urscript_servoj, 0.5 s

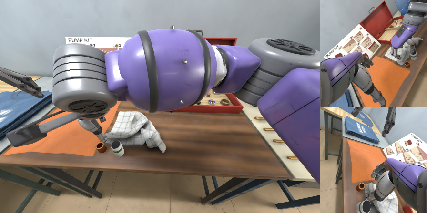R joints 133 2 -86 111 66 -73 64, 387 197 893, -1 0 -100, 63 77 -1, 44, tips 15 17 124, 24 76 125, 6 76 126, -10 40 66. L joints 143 101 -72 122 107 -84 0, 378 369 994, 0 0 -100, -91 42 0, 96, tips 15 12 123, 21 -106 124, 4 -106 125, -13 -107 122. Torso joints 268. Base. Head 3 41. Camera 210 4 1158, 75 4 -66, 5 -100 0
servoj([2.3246, 0.0332, -1.4993, 1.9402, 1.1518, -1.2778, 1.1090]) # right
rq_move(138) # right
set_thumb([0.015, 0.017, 0.124]) # right
set_index([0.024, 0.076, 0.125]) # right
set_middle([0.006, 0.076, 0.126]) # right
set_ring([-0.010, 0.040, 0.066]) # right
servoj([2.4946, 1.7714, -1.2538, 2.1323, 1.8697, -1.4611, 0.0016]) # left
rq_move(0) # left
set_thumb([0.015, 0.012, 0.123]) # left
set_index([0.021, -0.106, 0.124]) # left
set_middle([0.004, -0.106, 0.125]) # left
set_ring([-0.013, -0.107, 0.122]) # left
set_torso([0.268])
set_base([0.000, 0.000, 0.0000])
set_head([0.0517, 0.7211])

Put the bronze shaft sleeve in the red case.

servoj([2.3086, -0.0115, -1.5160, 1.9261, 1.1154, -1.2788, 1.1424]) # right
rq_move(137) # right
set_middle([0.006, 0.077, 0.126]) # right
set_ring([-0.010, 0.041, 0.066]) # right
servoj([2.4952, 1.7717, -1.2530, 2.1317, 1.8706, -1.4622, 0.0017]) # left
set_base([0.000, 0.000, -0.0001])
